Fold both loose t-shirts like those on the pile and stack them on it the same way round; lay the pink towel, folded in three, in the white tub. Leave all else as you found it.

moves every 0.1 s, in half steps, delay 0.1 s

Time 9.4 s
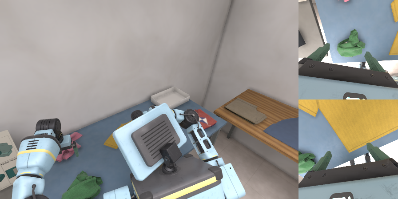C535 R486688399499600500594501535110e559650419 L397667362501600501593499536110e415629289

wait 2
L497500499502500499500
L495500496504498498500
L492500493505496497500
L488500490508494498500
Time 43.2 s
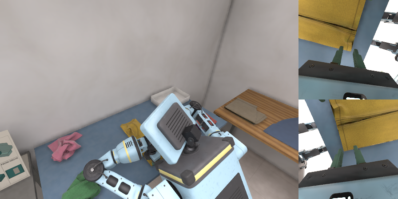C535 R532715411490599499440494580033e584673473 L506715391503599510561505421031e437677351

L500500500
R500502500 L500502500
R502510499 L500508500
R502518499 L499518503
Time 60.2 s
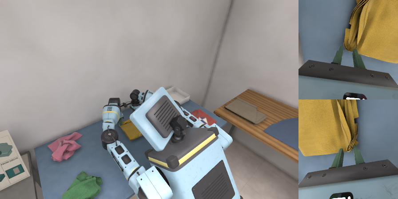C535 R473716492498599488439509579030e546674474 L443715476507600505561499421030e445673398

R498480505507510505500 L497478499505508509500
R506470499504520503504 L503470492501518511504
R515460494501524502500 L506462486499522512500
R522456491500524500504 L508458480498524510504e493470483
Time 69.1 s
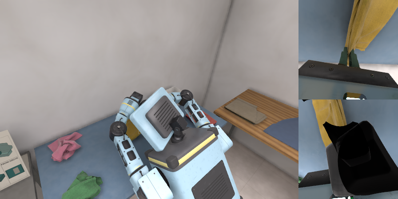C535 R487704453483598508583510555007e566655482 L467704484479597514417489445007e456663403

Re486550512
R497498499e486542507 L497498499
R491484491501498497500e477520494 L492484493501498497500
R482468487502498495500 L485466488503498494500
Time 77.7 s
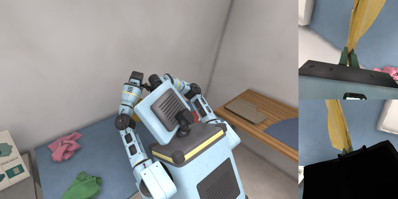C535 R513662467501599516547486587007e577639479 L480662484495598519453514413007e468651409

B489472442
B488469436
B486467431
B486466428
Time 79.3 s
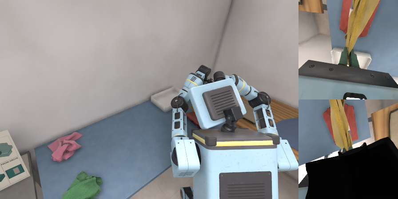C535 R618662480509599513586486550007e683639456 L600662512505598519415514450007e553651455

hold
hold
hold
hold
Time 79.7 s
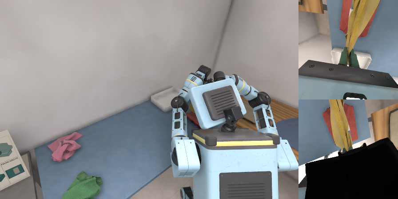C535 R619662480509599513586486550007e683639456 L600662512505598519415514450007e552651455

hold
hold
hold
hold
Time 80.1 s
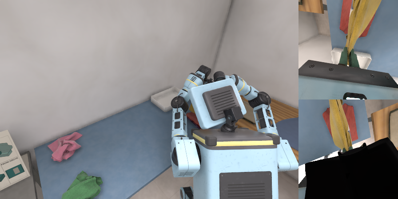C535 R619662480509599513586486550007e683639456 L600662512505598519415514450007e553651455

hold
hold
hold
hold
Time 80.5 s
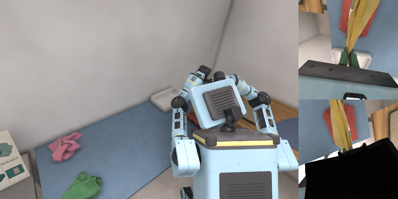C535 R619662480509599513586486550007e683639456 L600662512505598519415514450007e553651455

hold
hold
hold
hold
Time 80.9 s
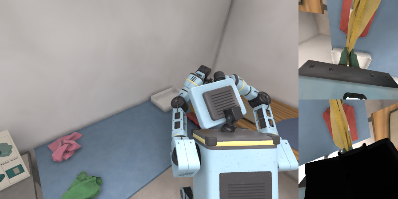C535 R619662480509599513586486550007e683639456 L600662512505598519415514450007e553651455

hold
hold
hold
hold
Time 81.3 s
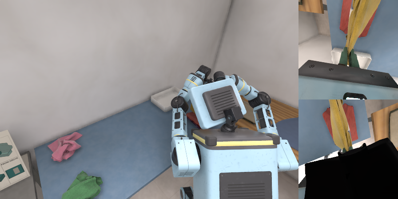C535 R619662480509599513586486550007e683639456 L600662512505598519415514450007e553651455

hold
hold
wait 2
R505506497501500497500 L506506499
R512512496503498496500e512490494 L512510496501498497500
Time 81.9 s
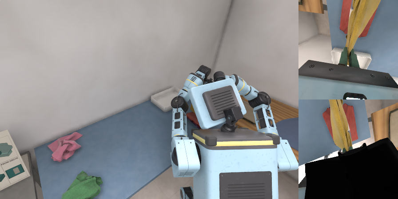C535 R619662480509599513586486550007e683639456 L600662512505598519415514450007e553651455

R515516499503498494500e518488491 L516514496500498496500e494502501
R516514501503498494500e516492492 L515514499500498496500e495498503
R516516501502496495500e517494493 L517514502
R520518503502496495500e519494493 L518516504500498496500e504502503
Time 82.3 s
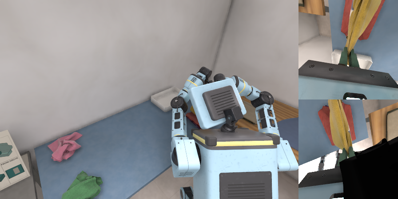C535 R622666480513598516584481551007e686638455 L603665512507598519416516448007e552652455

R523520506503498494500e518490491 L522518507502500495500
R525520509504500491500e514494493 L522518509502500495500e503502501
R529522512505502488500e512502498 L525520509502500495500
R532524515505502488500e513506500 L526518511501500493500
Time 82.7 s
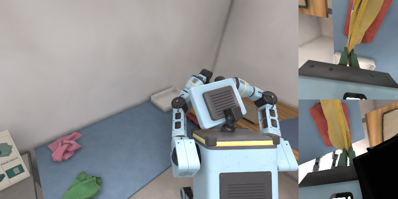C535 R627670482518597519582475551007e690636453 L608669513510597520417519448007e553653456

R532524517505500488500 L527520513503502492500
R529522517505500488500 L525518514503502494500
R525520514504500491500 L521518514502500495500
R523518513503500494500 L520516512503500496500
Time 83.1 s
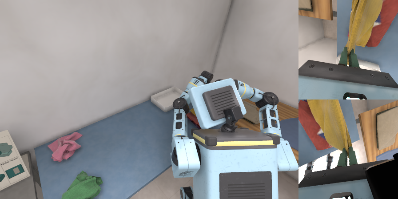C535 R633675485526594523580466550007e692638453 L614674516515597521417524449007e556655456

R522516511503500494500 L519514510503500496500
R521516510503500494500 L519512510504500495500
R518516509503500494500 L516512510504500495500
R516514510503500494500 L516512510503500496500
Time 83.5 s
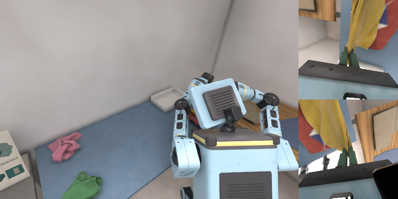C535 R638679488530592525578461549007e695640453 L618677518518596524418528449007e558657456

R514512511503500494500 L514512511502500495500
R514512509503502494500 L514510509
R507508505 L505504506
R503502501501500497500 L501500502502500499500
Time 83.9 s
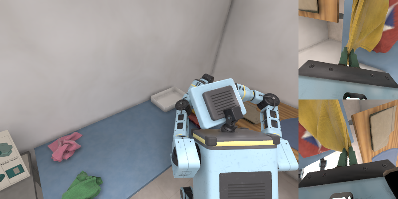C535 R641681490534590527577457547007e696641454 L621679520520595524419530449007e560658456

L500498500
hold
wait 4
R503500501 L501500502
R515502508502500499500 L513500507504500498500
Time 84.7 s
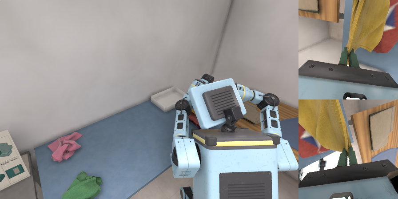C535 R641681490535590527576456547007e696641454 L621679520521595525419531450007e560659456

R525502514 L524502512506500495500
R527504513502500499500 L527504513508500494500
R524504512504500498500 L522506511508500494500
R515506508503498496500 L514508509508498494500
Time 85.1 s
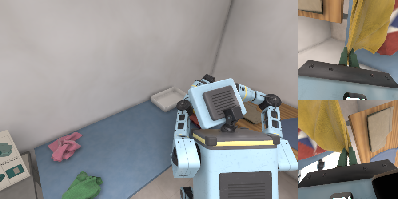C535 R645682492535589529576455547007e699642453 L625680522523593529420535451007e563659456

R509508504503498496500 L507510505507498492500
R504512503 L501514502505500493500
R499514498 L499516498
R495516496501500497500e496500502 L495518496503500496500
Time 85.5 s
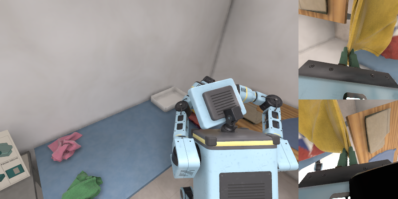C535 R648684493536588531575453547007e701643453 L627682524527590533423541452007e560663457

R493516495e492496502 L493514495503500494500
R487510493503500496500 L487512493
R484506490502502495500 L486508491502502495500
R477504487502502495500 L480506488501502493500
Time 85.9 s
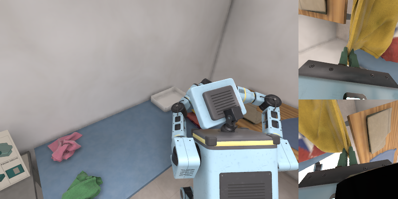C535 R646687492538587532574451546007e699643453 L625685522530589535424544453007e554667458

R472502485502500495500e470484502 L475502486503502492500
R468502483503500494500e464470496 L472502485503502492500
R467500481503502494500e461474498 L471502483501502493500
R465502480502500495500e462488504 L470504482501500493500
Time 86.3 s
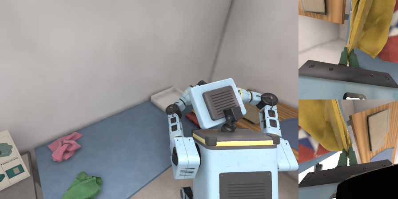C535 R640688489542585533572447545007e693639454 L620686520535586536426549455007e544672459

R466504482502500495500e463494506 L469506480501500493500
R467508481503500494500e460494505 L469510480503502492500
R467510479503500494500 L467514481504502491500
R464514478503500494500 L467516479504500491500e444528488
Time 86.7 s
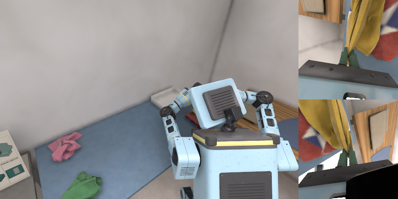C535 R633688485546582535570443543007e684637455 L614687516540584537428554456007e534677458

R464520478503500494500 L466520477505500493500e443528485
R463524476503500494500e450492499 L463526476503500494500e443532482
R466524477503500494500e448482491 L464526478503500492500
R477514487e467486492 L477516485
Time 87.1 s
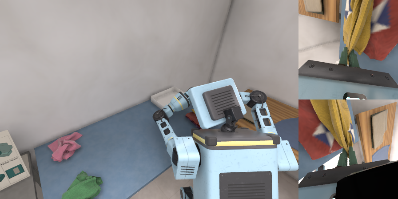C535 R625693480550579537567438542007e674637456 L606692511545580541432560458007e521683455

hold
L504500498500502500500
L502502499
hold
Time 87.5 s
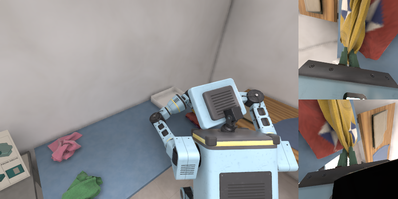C535 R623694478551578538566437541007e670635455 L603694509546578541433561458007e517686453

hold
hold
R489510492503500496500 L490510494503500496500
R479518486504500495500 L479520486503500494500
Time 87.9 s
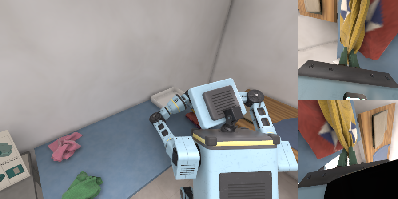C535 R623694478551578537566437541007e670635455 L603694509547579541433561458007e517686453

R472522485503500494500 L473526483503500494500
R475520486503500494500 L477524485505500493500
R479522486503500494500 L479524486505500493500
R479522486504500495500 L479522486503500494500
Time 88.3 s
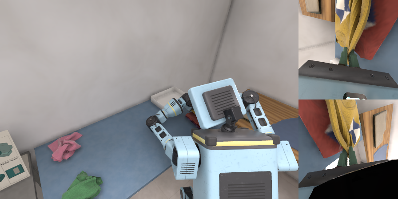C535 R618699475554574539563433540007e662637455 L598699506550575543436566460007e510692449

R479522486504500495500 L479522486503500494500
R480520488503500494500 L480522488503500494500
R481520490502500495500 L483520489503500494500
R484518490503500496500 L484518490502500495500
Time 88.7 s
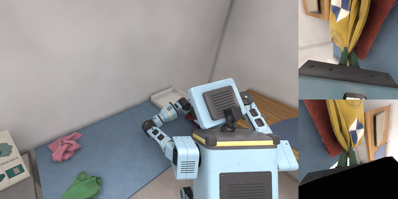C535 R613703472557571542560430537007e655639455 L594703503553571546439570462007e503697444

R493512495 L490512494
hold
L502500499502502499500
R500500500
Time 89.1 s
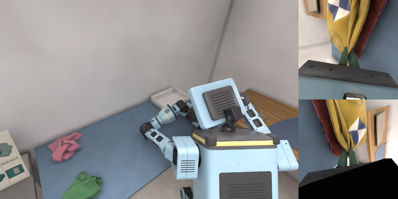C535 R611706471558569542559428536007e651641455 L591706502555570546441572463007e500700441

L500500500
hold
hold
R497506499 L497506499
R496512497 L496512497498500501500
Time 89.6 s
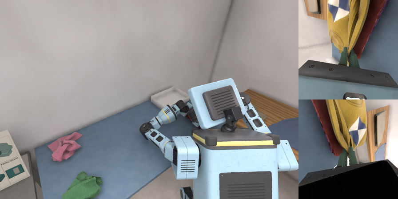C535 R611706471558570542559428537007e651641455 L592706502555569546441572464007e500700441

R494512497498500501500 L494512497
R494508497499500503505 L495508498499498503505
R496502497497500504500 L496502497497500504500
R496500497497500504512 L496498497497500504512
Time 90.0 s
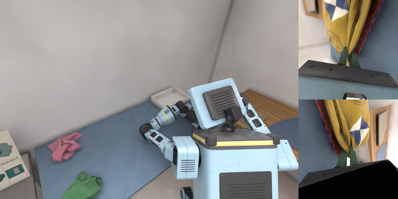C535 R610708470557570542560429537012e650642455 L590708502554570546440571463012e499701440

R496498497497500504500 L496498497497500504500
R496498497497500504500 L495498498498500505500
R493496495496500509500e509494500 L492498497496500509500
R487496493491500514500e513492500 L487498493493500513500
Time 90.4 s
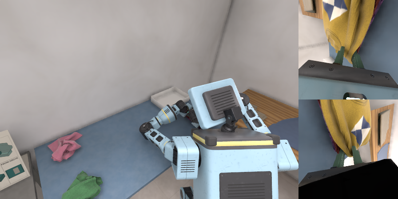C535 R609708470556573540562431538024e651642456 L590708501552573545438568461024e500699441

R484496490489500514500 L483496489489500514500
R480498488491500514503 L480498488489500514503
R477498485492500515500 L477496487490500516500
R477496485490500516500 L475498486490500516500
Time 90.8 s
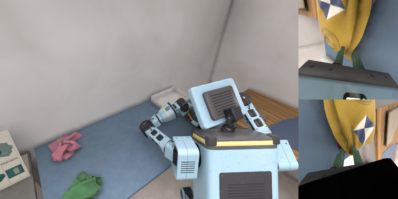C535 R606707468548580535568441543027e654642456 L586707499545580540432559457027e500695443

R477496487490500516500 L477494487492500515500
R480494488491500514503 L480494488492500515503
R483488489490500516500 L483486489490500516500
R484480490489500517500 L484478490489500517500
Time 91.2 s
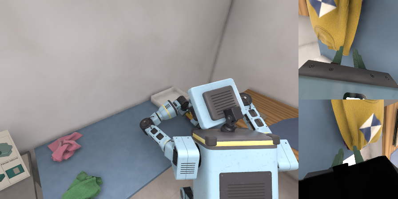C535 R601706465538587530574452546030e655643457 L581706496535587534425548454030e500691444

R487468493489500517500 L487468493487500518500
R487458493490500519504 L488458495488500520504
R489450492488500520500 L490450494490500519500e523440518
R492450493489500517500 L491450496489498517500e521428514
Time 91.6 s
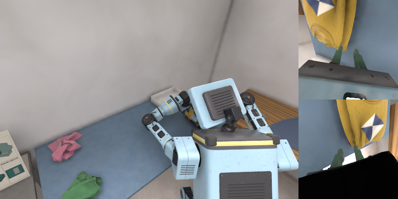C535 R598699463526594522580466550034e660642457 L578699494523594526420534451034e504683448

R496468497494500510500 L494468497492498511500e513450507
Le503480501
L498500501
hold
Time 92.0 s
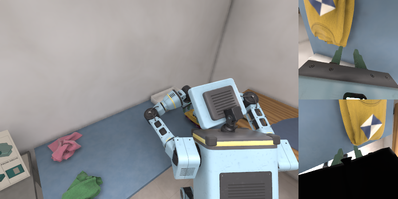C535 R597692462518597518582476551034e664640457 L577692493515597521418524449034e507672449

R501500502498500501504 L497498499500500500503
R508498516496500502500 L481490494501492502500e484484490
R516496530496500505508 L464480487501486502500e469466480
R521494536496500505500 L458476484501482502500
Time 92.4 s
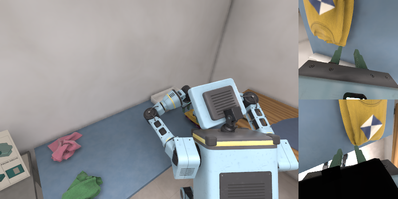C535 R597692463517597516582477552038e665641458 L575692493514597522419524447037e505671448

R522494538496500505504 L456476485501482502505
R522496538496500505500 L456476485499482503500e470478477
R520496539494500505504 L454474486500480504503e471464475
R519494537495502507500 L456476485500480504500e471468475
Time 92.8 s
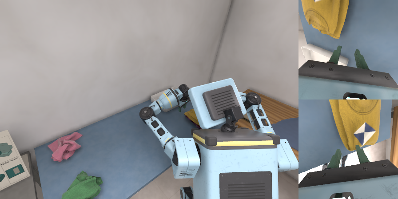C535 R602691472514598513583482552046e671643459 L566686489509597524426523436042e498666443

R521496536497502506504 L456476485501482502503e471470470
R521496536496500505500 L456476485501482502500e472464467
R521496536496500505504 L456476485499482503503e474464466
R520494539496500505500 L456476485499482503500
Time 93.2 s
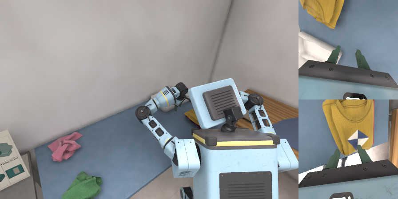C535 R606690480509599509584487552054e676645460 L556681486504597526436522427048e492658437

R520494539496500505504 L456476485499482503503
R520494539494500505500 L454476486502482504500
R521496536494500505504 L456476485502480504503
R521496536496500505500e511502499 L456476485499480503500
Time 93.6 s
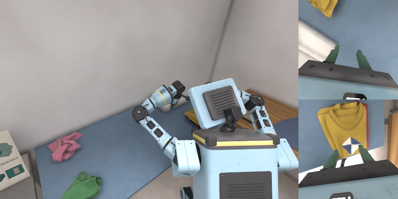C535 R611689488505600505585493553062e680648460 L547676482498596526446521419054e487655431

R519494537496500505504 L456476485499482503500
R519494537497500506500 L456474485501482502500
R520496535496500505500 L459476485501482502500
R514498522 L475486491
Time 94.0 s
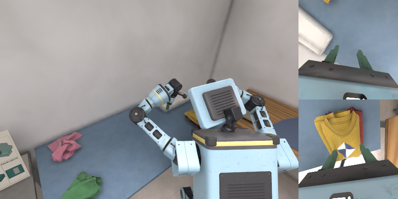C535 R615688496501600501585498553070e681649460 L537670479493596526458521412057e484653427

L492496497499496503503
hold
R500500500
hold
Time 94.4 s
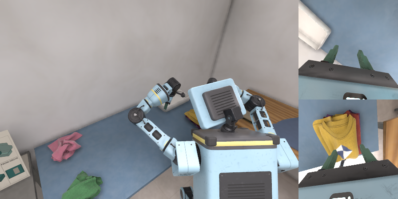C535 R617687499501600500585500553070e681649461 L534668478491596525462520410060e483653425

hold
R495518494501500502491
R491536487501500502483
R490542485
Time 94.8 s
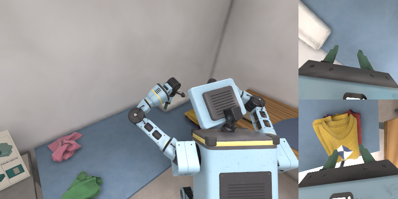C535 R616690498500600500585500553058e682650461 L534669478491596525462520410060e483653425

R493540486500500500491
R494536489
R496534493e504510503
R498532496e502510504
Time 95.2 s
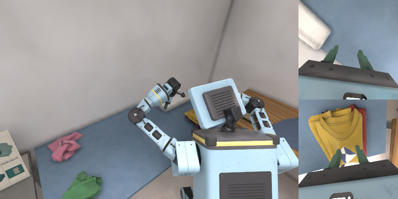C535 R615698495500600500585500553044e683654462 L534669478491596525462520410060e483653425

R499530498e504512503
R500530500
R500530500
R500526500
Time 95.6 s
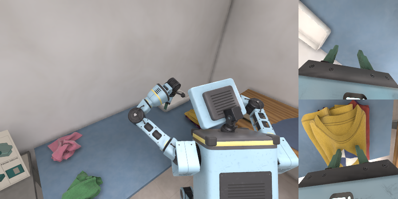C535 R614705495500600500585500553044e684657462 L534669478491596525462520410060e483653425

R502526499
R501522502
R501520502
R501518502
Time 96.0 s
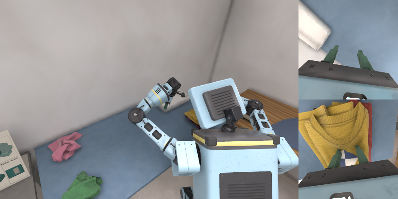C535 R615709495500600501585500553044e685660463 L534668478491596525462520410060e483653425

R503520501499500498509
R503520501
R504520503497500499512
R506522503
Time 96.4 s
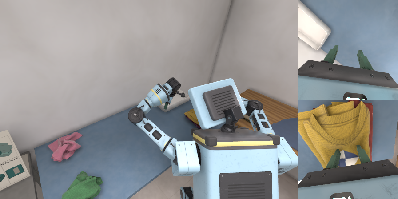C535 R614710495500600501585500553058e685660463 L534668477491596525462520410060e483653425

R506520503499500498510
R506522503499500498500
R506520503
R509516504
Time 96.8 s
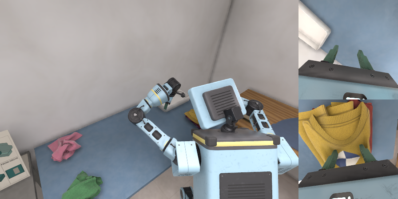C535 R615710495499600501585500553068e685661463 L534668477491596525462520410060e483653425

R509510504
R507498505
R506486503
R505470502e500480496
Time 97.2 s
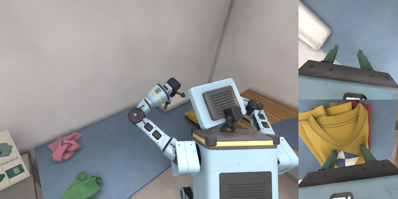C535 R616709496500600500585500553070e685661463 L534669478491596525462520410060e483653425

R503454501e499472494
R501442502e496470493
R501440502e494468492
R501434502
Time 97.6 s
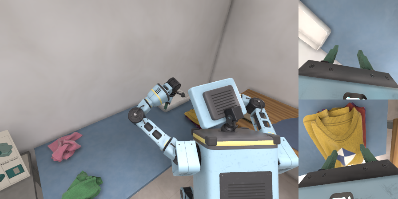C535 R616699496500600500585500553070e685656462 L534669478491596525462520410060e483652425

R500434500
R500458500
R500486500
hold
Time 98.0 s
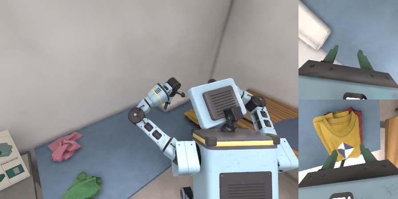C535 R616688496500600500585500553070e683650460 L534668478491596525462520410060e483652425

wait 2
B500502502
B499506506
B497510511
B496513515
